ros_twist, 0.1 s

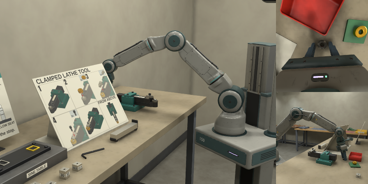R 523 -469 866, 22 -13 -97, -49 -87 1, 46. Base. Camera 1290 1109 1388, -52 -82 -25, -84 54 0

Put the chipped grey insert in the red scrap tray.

twist: {linear: {x: 0.000, y: 0.000, z: 0.000}, angular: {x: 0.00, y: 0.00, z: 0.00}}
gripper: {position: 0.046}
cmd_vel: {linear: {x: 0.000, y: 0.000}, angular: {z: 0.00}}
